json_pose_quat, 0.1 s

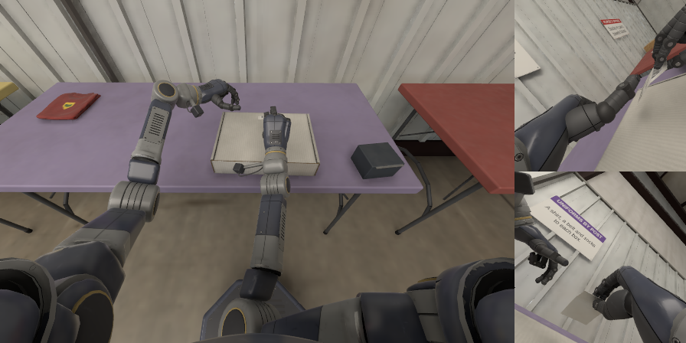R 610 -40 194, 95 -3 -30, 30 -1 95, 0, tips 15 41 124, 24 52 126, 6 54 125, -10 43 56, -22 42 51. L 726 94 167, 37 -44 -82, -52 63 -58, 0, tips 113 -46 53, 24 -63 124, 3 -57 124, -10 -40 60, -21 -40 54. Base. Camera 109 1 560, 61 0 -79, 0 -100 0
{"right": {"position": [0.610, -0.040, 0.194], "rotation": [0.423, 0.579, 0.563, 0.412], "gripper": 0.000, "thumb": [0.015, 0.041, 0.124], "index": [0.024, 0.052, 0.126], "middle": [0.006, 0.054, 0.125], "ring": [-0.010, 0.043, 0.056], "little": [-0.022, 0.042, 0.051]}, "left": {"position": [0.726, 0.094, 0.167], "rotation": [0.103, -0.324, 0.897, -0.284], "gripper": 0.000, "thumb": [0.113, -0.046, 0.053], "index": [0.024, -0.063, 0.124], "middle": [0.003, -0.057, 0.124], "ring": [-0.010, -0.040, 0.060], "little": [-0.021, -0.040, 0.054]}, "base": [0.000, 0.000, 0.000]}

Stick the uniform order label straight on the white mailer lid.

{"right": {"position": [0.613, -0.029, 0.192], "rotation": [0.424, 0.579, 0.562, 0.411], "thumb": [0.018, 0.052, 0.121], "index": [0.022, 0.045, 0.123], "middle": [0.006, 0.049, 0.123], "ring": [-0.010, 0.042, 0.056]}, "left": {"rotation": [0.103, -0.324, 0.897, -0.283], "thumb": [0.114, -0.046, 0.053], "little": [-0.020, -0.039, 0.055]}}
